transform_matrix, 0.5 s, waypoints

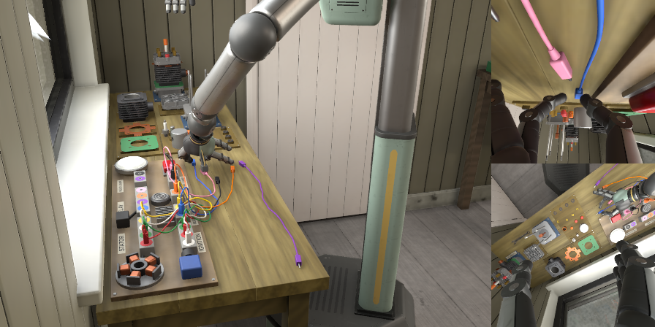R 547 39 454, 0 0 -100, 0 100 0, 126, tips 0 -75 145, 23 74 147, 0 74 147, -23 74 147. L 467 221 23, 30 -58 -75, 90 43 3, 20, tips 0 20 145, 23 -103 129, 0 -18 147, -23 -102 129. Base. Camera -32 1587 686, 22 -88 -43, -97 -24 -1
right matrix: -1.000 0.001 -0.003 0.547 0.001 1.000 -0.002 0.039 0.003 -0.002 -1.000 0.454; gripper: 0.126; thumb: 0.000 -0.075 0.145; index: 0.023 0.074 0.147; middle: 0.000 0.074 0.147; ring: -0.023 0.074 0.147
left matrix: -0.308 0.903 0.300 0.467 0.689 0.429 -0.583 0.221 -0.656 0.027 -0.755 0.023; gripper: 0.020; thumb: 0.000 0.020 0.145; index: 0.023 -0.103 0.129; middle: 0.000 -0.018 0.147; ring: -0.023 -0.102 0.129
base: 0.000 0.000 0.000

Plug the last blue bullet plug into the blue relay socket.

right matrix: -1.000 0.001 -0.002 0.546 0.001 1.000 -0.001 0.040 0.002 -0.001 -1.000 0.454
left matrix: -0.310 0.903 0.298 0.468 0.690 0.430 -0.583 0.222 -0.654 0.025 -0.756 0.019
